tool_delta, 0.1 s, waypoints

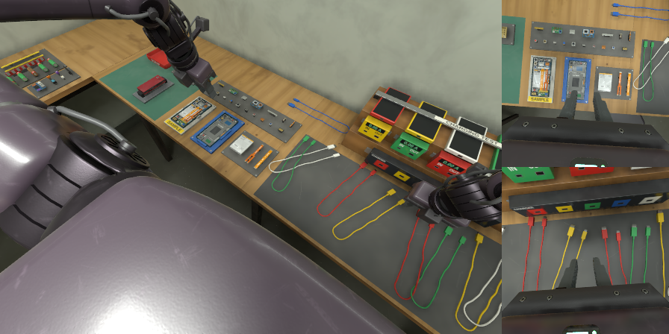R 444 544 203, 21 94 27, 77 1 -63, 28. L -127 413 512, 21 94 26, 78 0 -63, 29. Base. Camera 1473, 0 85 52, 100 0 0

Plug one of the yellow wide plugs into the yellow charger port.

R508494504500500500500 L500499500500500500500
